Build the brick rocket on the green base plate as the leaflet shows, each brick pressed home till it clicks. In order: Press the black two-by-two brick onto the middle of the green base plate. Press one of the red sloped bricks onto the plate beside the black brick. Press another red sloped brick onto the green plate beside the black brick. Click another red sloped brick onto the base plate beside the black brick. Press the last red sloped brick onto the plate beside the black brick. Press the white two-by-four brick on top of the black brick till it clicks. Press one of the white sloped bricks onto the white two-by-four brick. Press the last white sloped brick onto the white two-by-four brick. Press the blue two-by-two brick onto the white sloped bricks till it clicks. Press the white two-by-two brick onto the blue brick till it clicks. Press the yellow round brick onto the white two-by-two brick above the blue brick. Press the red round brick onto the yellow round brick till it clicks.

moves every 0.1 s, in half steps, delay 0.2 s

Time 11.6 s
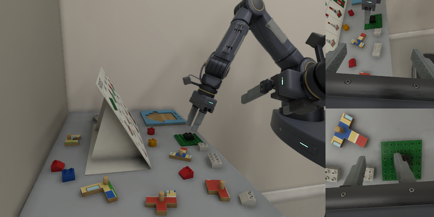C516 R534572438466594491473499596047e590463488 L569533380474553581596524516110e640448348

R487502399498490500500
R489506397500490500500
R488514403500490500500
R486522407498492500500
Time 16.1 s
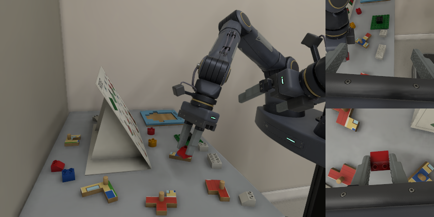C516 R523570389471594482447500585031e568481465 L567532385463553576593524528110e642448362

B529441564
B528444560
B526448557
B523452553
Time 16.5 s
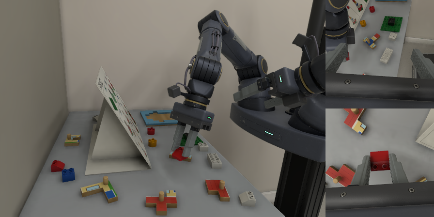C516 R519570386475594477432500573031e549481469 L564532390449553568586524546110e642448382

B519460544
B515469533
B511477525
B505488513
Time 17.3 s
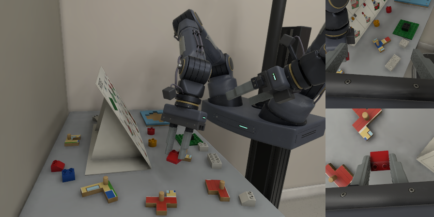C516 R516570382480594472418500558031e529481469 L559532395437553556575524562110e637448403

hold
hold
hold
R504500515
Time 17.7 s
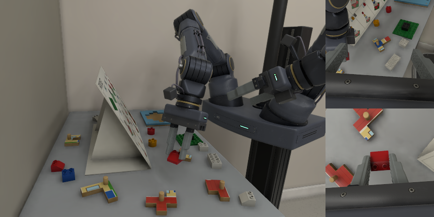C516 R516570381480594472418500558031e529481469 L559533395437553556575524562110e637448403

R508500530500498500500
R514500550500490500500
R521498569500480500500
R525498580500472500500
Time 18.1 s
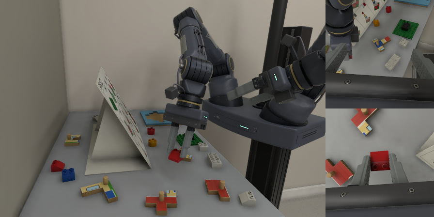C516 R518571387481594471417500555031e528477473 L559533395437553556575524562110e637448403

R527496585500466500500
R527494585501464498500
R527494585501464498500
R527496585500464500500
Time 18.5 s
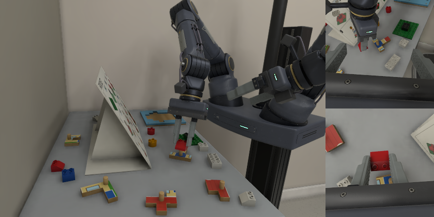C516 R523570403487594468407500537031e525470483 L559532395437553556575524562110e637448403

R528498583500464500500e479484570
R527500585500464500500e478490569
R527502585500464500500e480492568
R529508586500464500500
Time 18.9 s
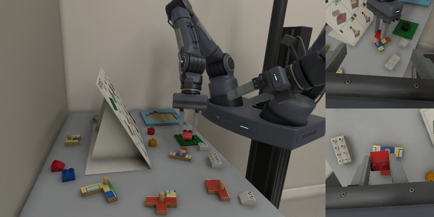C516 R530570423497594465400500507031e520464502 L559532395437553556575524562110e637448403

R528516583500466500500
R523528570501472498500
R519538559503478499500
R512544536502488501500
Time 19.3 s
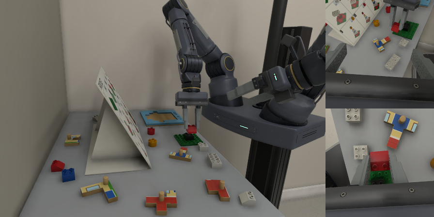C516 R535573440506594465402500482031e517463514 L559532395437553556575524562110e637448402

R505544513
R503534503
R499518502
R501508503
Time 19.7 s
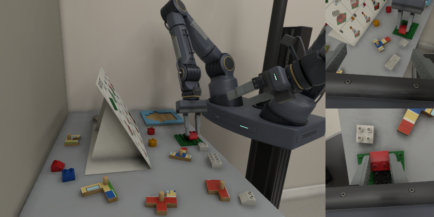C516 R537582445508594467403500476031e516465510 L559533395437553556575524562110e637448403

hold
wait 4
R500498500
hold
R500498500
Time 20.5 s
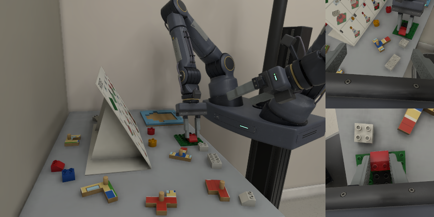C516 R537583445508594467403500477031e516465508 L559532395437553556575524562110e637448403

hold
hold
R501502507
R500504511
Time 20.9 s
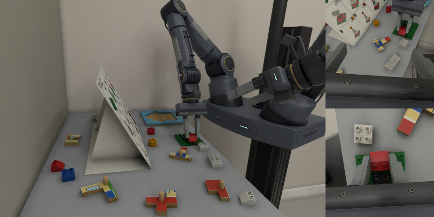C516 R537583445508594467403500476031e516465509 L559532395437553556575524562110e637448403

R500504509498500499500
R500504504
R501504503
R501504503
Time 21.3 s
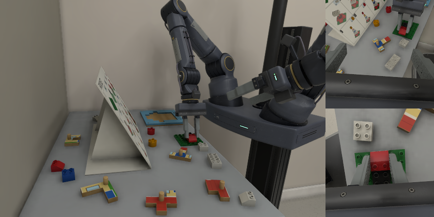C516 R537584446508594466403500476031e516465509 L559532395437553556575524562110e637448403

R501504503
R502504501
R502508501
R503514499
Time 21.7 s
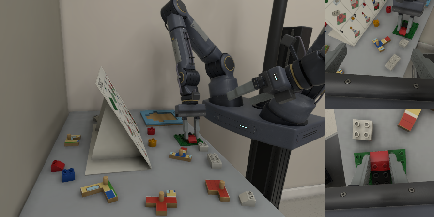C516 R536585446508594466403500477031e516466508 L559532395437553556575524562110e637448403

R503520499e492514483
R503522499e493516481
R503522499e496514480
R502514501503500499500e498508486
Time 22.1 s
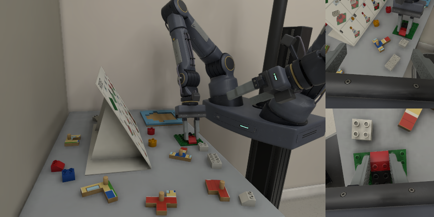C516 R536586446508594466403500477031e516466506 L559532395437553556575524562110e637448402

R500504500
R499494502
R501492503
hold
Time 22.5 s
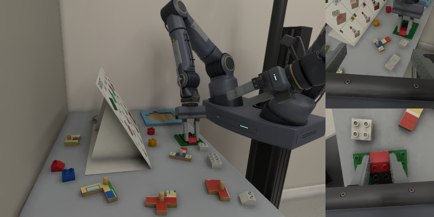C516 R536587446508594466403500476031e515467507 L559533395437553556575524562110e637448402

R502496501
hold
hold
R501500503500500500525
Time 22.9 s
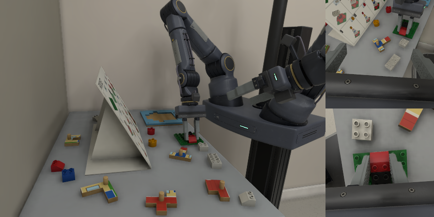C516 R537586446509594467403500476031e515466507 L559532395437553556575524562110e637448403

hold
hold
R502498501
hold
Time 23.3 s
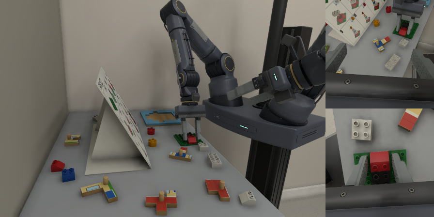C516 R536586446509594467403501477048e515466507 L559532395437553556575524562110e637448403

hold
R501498503
R500488504
R498472505
R490450513
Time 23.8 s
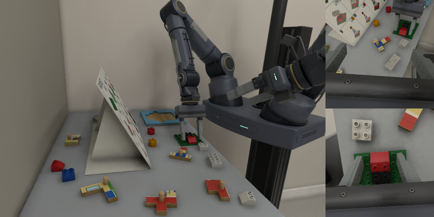C516 R536586446509594467403501477056e515466507 L559532395437553556575524562110e637448403

R479432521500502500500
R466422535502504501500
R454418543503506499500
R445418548504510500500
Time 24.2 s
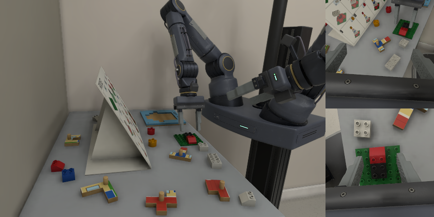C516 R534576448508594467403500477056e516463520 L559532395437553556575524562110e637448402

R444422547504514500500
R443424549505518498500
R440426550506518496500
R437428551506518496500
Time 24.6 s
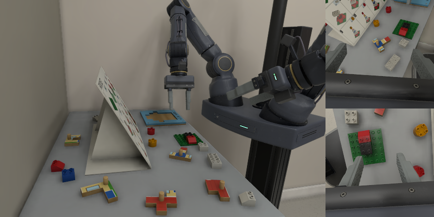C516 R521556459505595469401501486056e528455544 L559532395437553556575524562110e637448402

R435430552505518498500
R434434553507516499500
R430438552507514499500
R426440552507514499500e510500511
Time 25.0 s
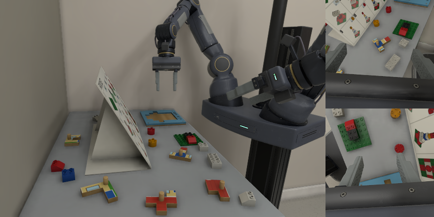C516 R509542469504596472400504499056e536452550 L559532395437553556575524562110e637448402

R423446553506512501500e500506511
R421450552506508501500
R419454553505506502500
R415462551505504502500
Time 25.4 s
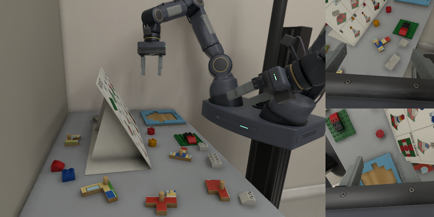C516 R492529480502597476400504509056e540451552 L559533395437553556575524562110e637448403

R411468552505504502500
R407476550505504502500
R405482549507504503500
R403490548505504502500
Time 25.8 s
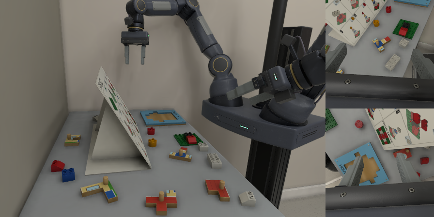C516 R473520492500598480401503512056e534455553 L559532395437553556575524562110e637448403

R408498544505504502500
R415504543505506502500
R424506536
R440508530501502503500
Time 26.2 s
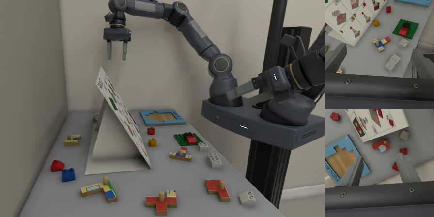C516 R452518502499599484401501515056e521463550 L559532395437553556575524562110e637448403

R455510526
R471506515
R482504510
hold
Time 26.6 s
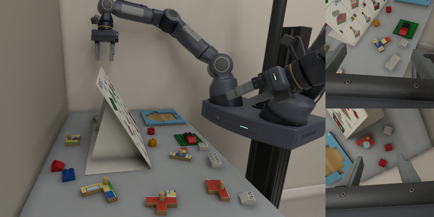C516 R438520509498599486402500517056e512471546 L559532395437553556575524562110e637448403

R501498503500502500500
hold
R503498499
hold
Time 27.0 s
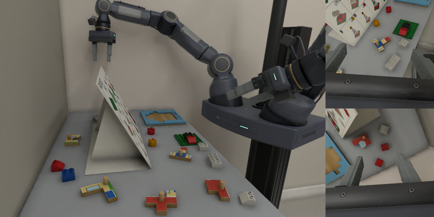C516 R435521510498599486402500518056e510473545 L559532395437553556575524562110e637448403

hold
hold
R503498499
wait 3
R504510506e500504511
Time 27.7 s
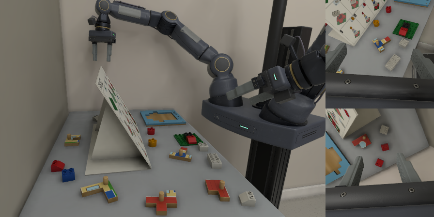C516 R436521510498599486402500518056e510473545 L559532395437553556575524562110e637448403

R508526512503502499500e501506518
R510548522508508497500
R513566530514514493500
R517576536519518487500
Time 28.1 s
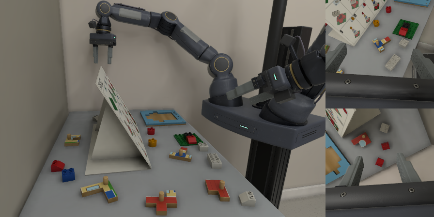C516 R436525512498599487402501520056e510474547 L559532395437553556575524562110e637448403

R518578537522520481500
R519578535523522479500
R519580535524522482500
R517586541525524489500
